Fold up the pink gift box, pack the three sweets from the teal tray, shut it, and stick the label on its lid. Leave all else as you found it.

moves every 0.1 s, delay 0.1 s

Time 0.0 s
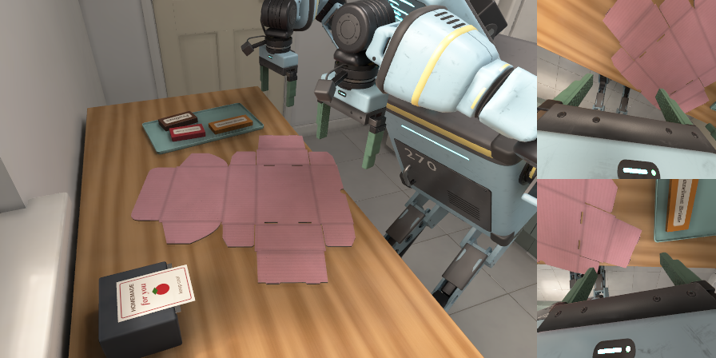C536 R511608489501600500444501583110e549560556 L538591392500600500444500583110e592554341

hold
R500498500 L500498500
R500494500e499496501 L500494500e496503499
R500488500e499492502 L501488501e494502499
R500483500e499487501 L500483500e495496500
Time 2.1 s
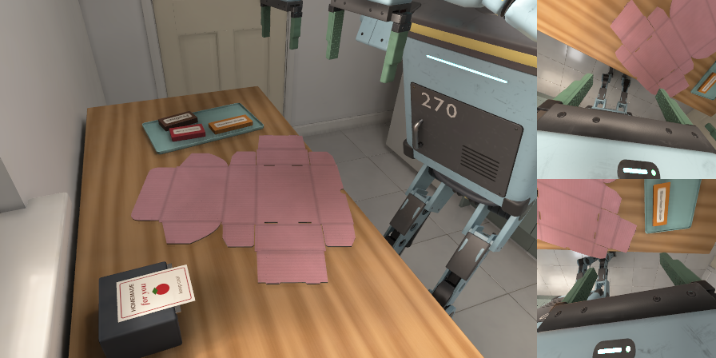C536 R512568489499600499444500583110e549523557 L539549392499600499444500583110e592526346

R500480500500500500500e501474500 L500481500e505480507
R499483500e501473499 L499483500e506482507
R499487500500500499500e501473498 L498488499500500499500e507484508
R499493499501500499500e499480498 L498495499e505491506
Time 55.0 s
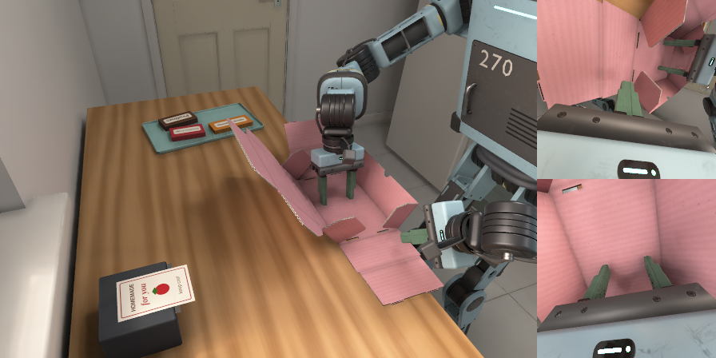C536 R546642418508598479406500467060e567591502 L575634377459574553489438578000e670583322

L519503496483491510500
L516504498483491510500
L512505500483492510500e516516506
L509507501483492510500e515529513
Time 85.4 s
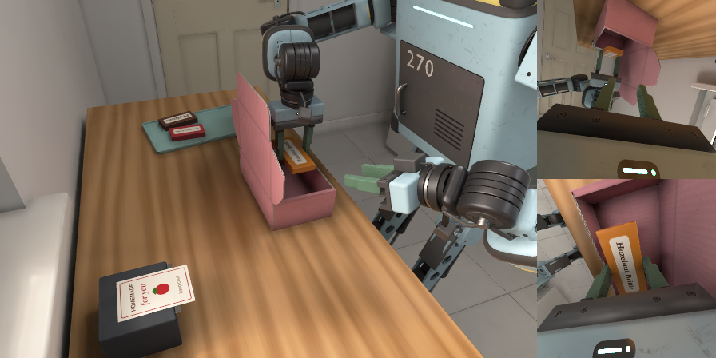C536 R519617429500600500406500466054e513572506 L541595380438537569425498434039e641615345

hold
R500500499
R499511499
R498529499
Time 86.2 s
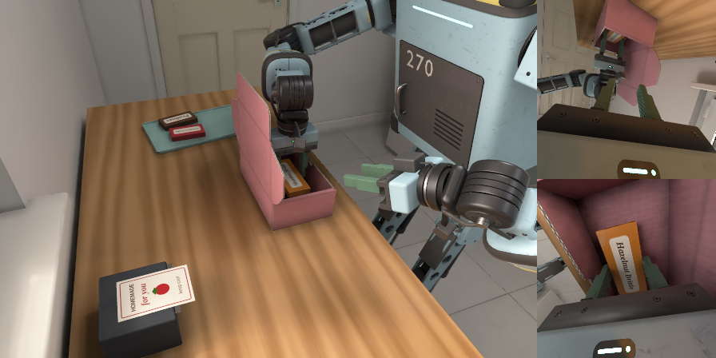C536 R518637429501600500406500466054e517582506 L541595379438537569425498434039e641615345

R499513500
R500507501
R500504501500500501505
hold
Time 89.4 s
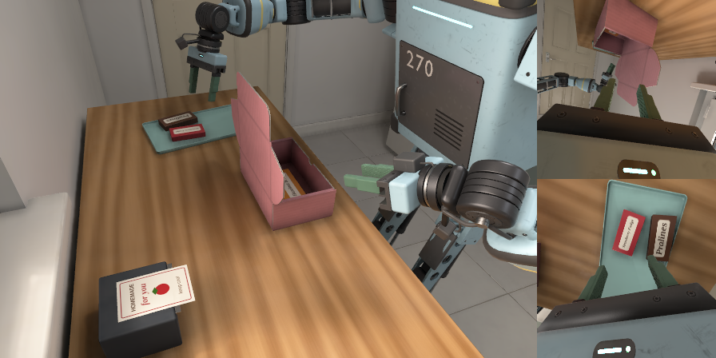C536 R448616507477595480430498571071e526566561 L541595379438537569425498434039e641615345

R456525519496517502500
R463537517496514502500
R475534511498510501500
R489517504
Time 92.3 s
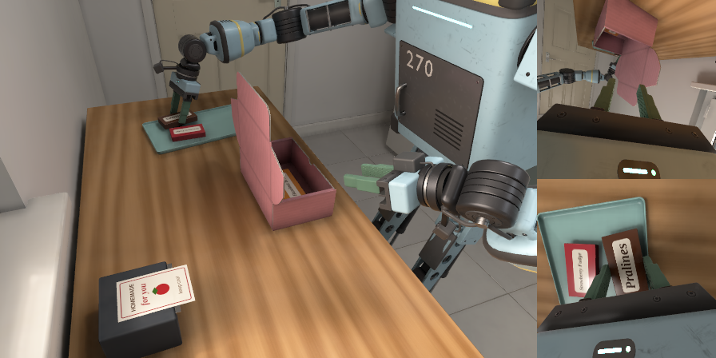C536 R434635513472594481444500583057e521573551 L541595379438537569425498434039e641615345

R515443493500493500500
R530453486500489499500
R543471481500484499500
R553487479500480500500
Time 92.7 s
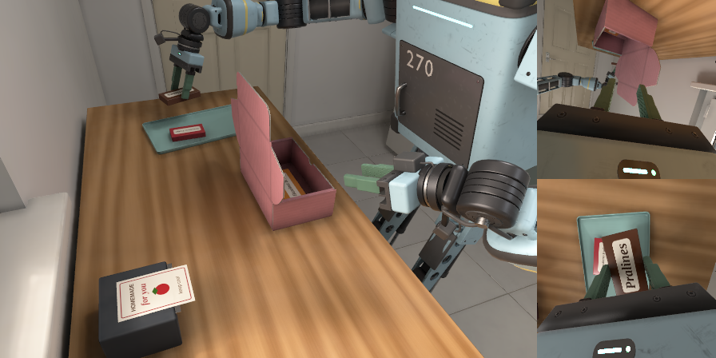C536 R443613509474594478434500575057e525566561 L541595379438537569425498434039e641615345

R559498479499479500500
R559501481499480500500e520494525
R560502481500481499500
R559501481500481499500
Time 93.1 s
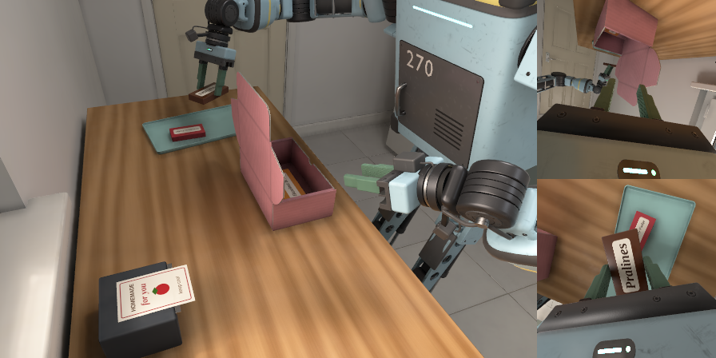C536 R472611499482594470413499549057e534564572 L541594380438537569425498434039e641615345

R560503478500480499500
R557502474500480499500
R552502467500479499500
R546503459499478499500
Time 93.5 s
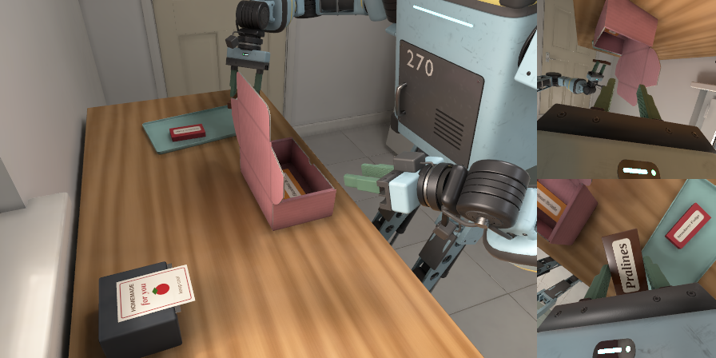C536 R494611490491594467403499525057e537564574 L541595380438537569425498434039e641615345

R536504450499479499500
R525503444500482500500e470516460
R521502440500484500500e468515451
R519503440500486500500e471515447
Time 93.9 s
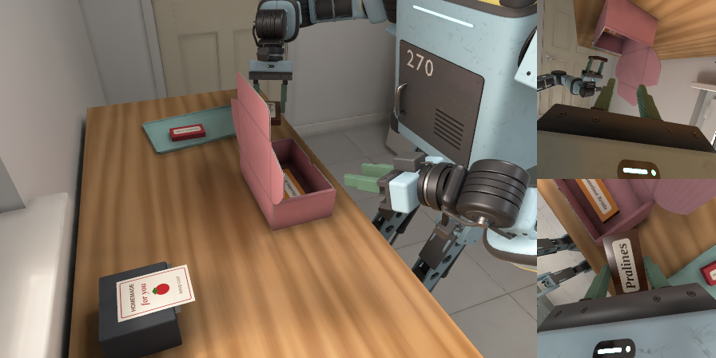C536 R509613468502594466400500494057e525571558 L541595380438537569425498434039e641615345

R517504441500487500500e476513445
R516504441500487500500
R514503440499488500500
R512505444499489499500
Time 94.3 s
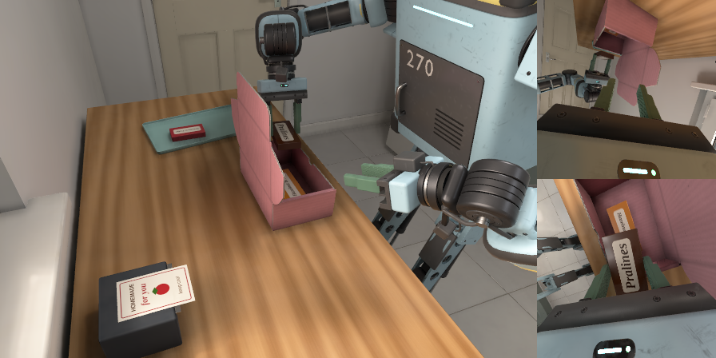C536 R517615441509594467403500474057e516577532 L541595380438537569425498434039e641615345

R507502466500493500500
R503500489
hold
hold
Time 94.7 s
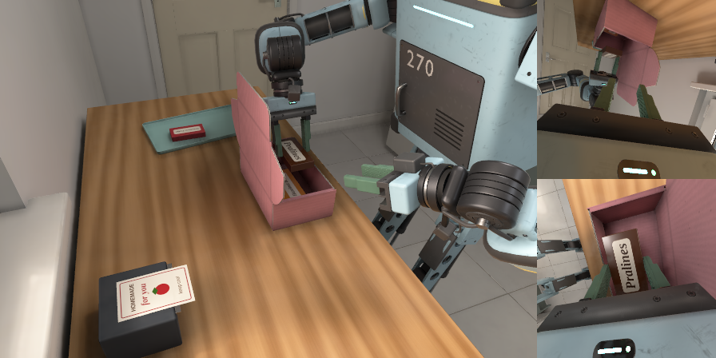C536 R519615429512594468406500466057e515577523 L541595379438537569425498434039e641615345

hold
hold
R498516499
R496533499
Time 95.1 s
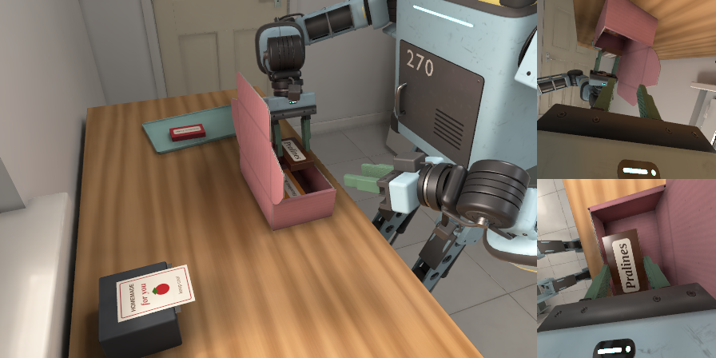C536 R519616429511594468406500466057e515579523 L541595379438537569425498434039e641615345

R496539499
R496536499
R498528499
R500518500
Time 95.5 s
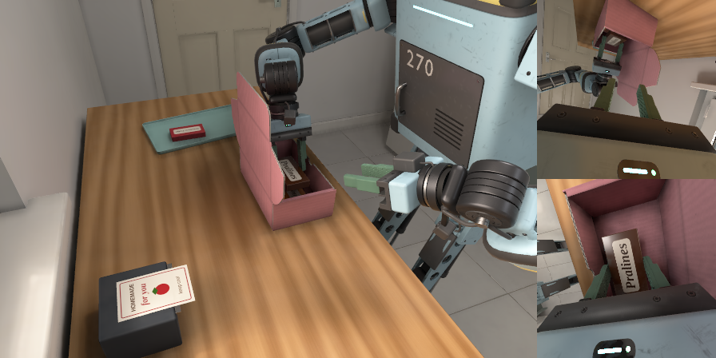C536 R518633428512594468406500466057e518586523 L541595379438537569425498434039e641615345

R500509500
R499505500500500500504
R500503500
R500503500500500500509
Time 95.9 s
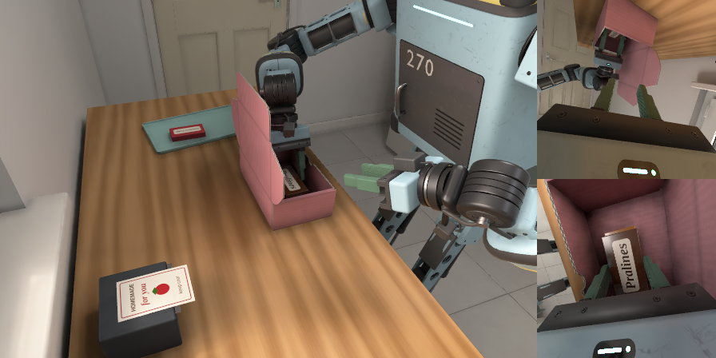C536 R518636428512594468406500466057e519587523 L541595380438537569425498434039e641615345

R500502500
R500499500
R500491500
R500479500e494488501
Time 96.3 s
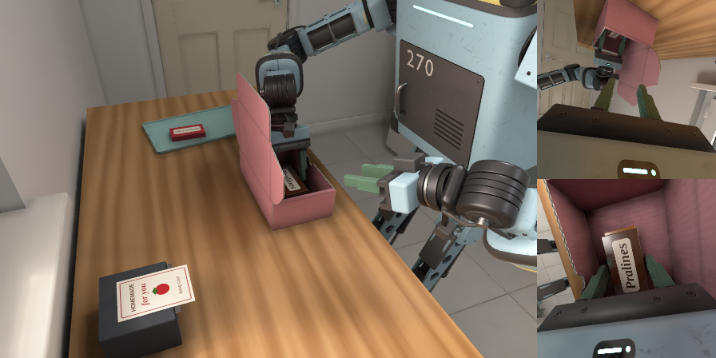C536 R518636428512594468406500466066e519586523 L541595379438537569425498434039e641615345

R501468501
R502462505
R498464522500501500500
R492473541500503500500
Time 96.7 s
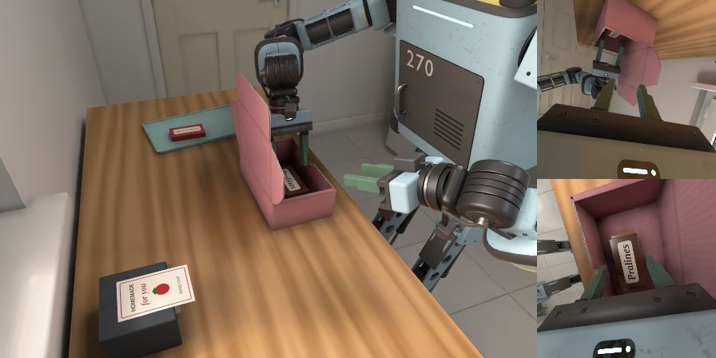C536 R517620433511594468406500467066e516579527 L541595379438537569425498434039e641615345

R488485552500508500500
R487495555500514499503
R486499556500517499500
R485499556500518500500e523486554
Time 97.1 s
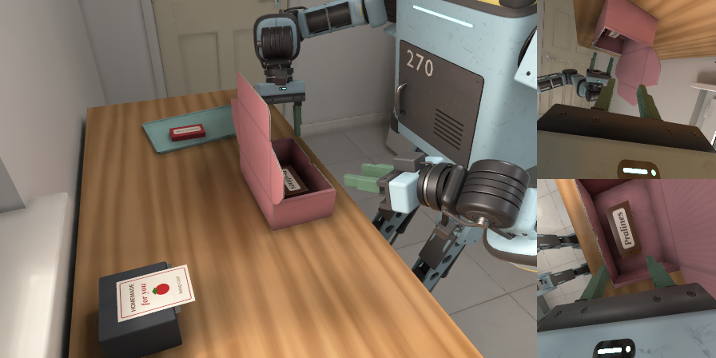C536 R512616453506594466402500482069e522575550 L541595380438537569425498434039e641615345

R485500556500518500500e526483551
R484500554500519500500e528484545
R478500547500523500500e526485535
R471500538500527500500
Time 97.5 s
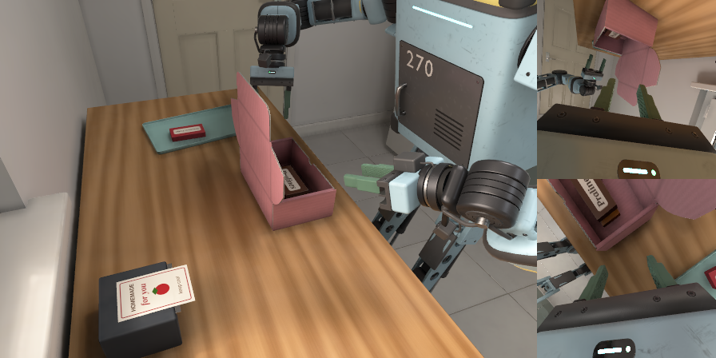C536 R505615477496594466401500511069e534568571 L541595380438537569425498434039e641615345

R460499527500528500500
R450500519500528499500
R444499512500526500500
R442499508501524500500
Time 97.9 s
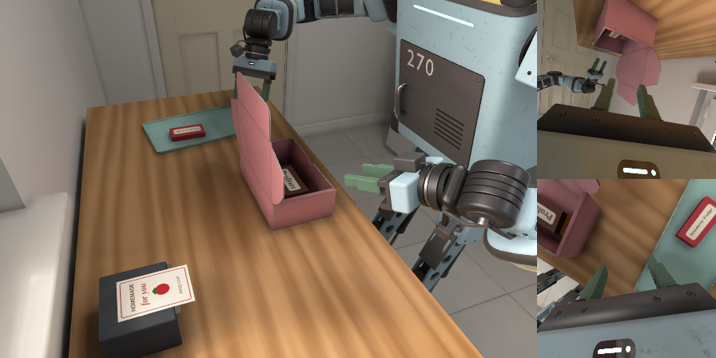C536 R486615488483594470414501551069e534567570 L541595379438537569425498434039e641615345

R442500505500525500500
R443501505500526501500
R446506507500526501500e481503474
R451515509500525500500
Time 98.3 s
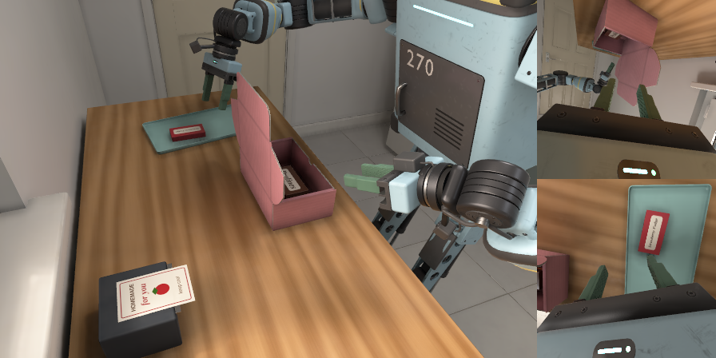C536 R460616491473594479440501580069e525570559 L541595379438537569425498434039e641615345

R460530509501522501500
R470539507501517501500
R484529504500509501500
R495510501500503501500
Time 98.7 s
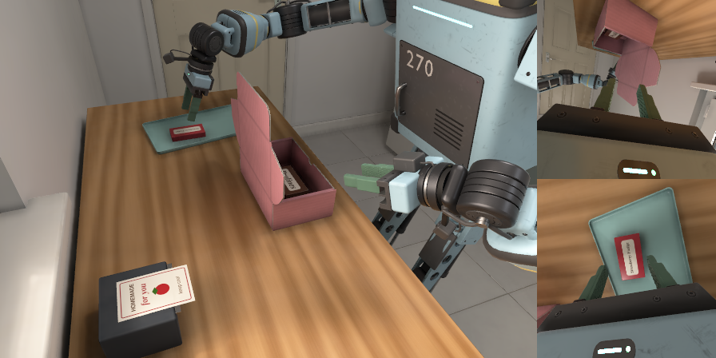C536 R444630495468594488467501594069e522575550 L541595379438537569425498434039e641615345

hold
hold
R501510499
R501520499500499500500
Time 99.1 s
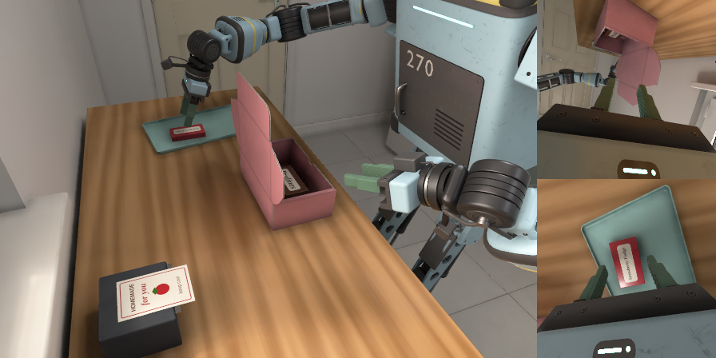C536 R444630495467594489468500595069e522576550 L541595379438537569425498434039e641615345

R500521499
R500516499
R500511500
R500507500500500500497
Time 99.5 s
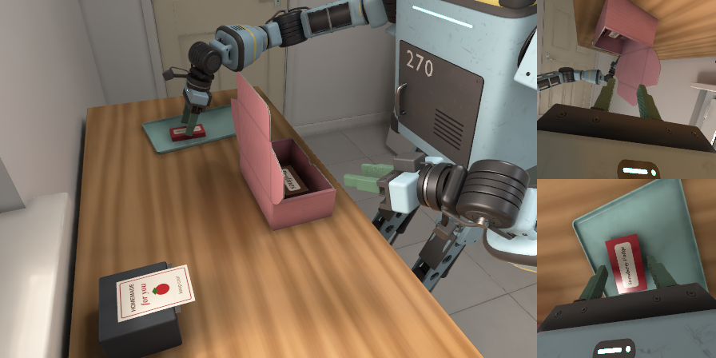C536 R444638495468594488467500594069e522579549 L541595379438537569425498434039e641615345

R500504500
R500502500500500500497
R500501500
R500500500500500500497
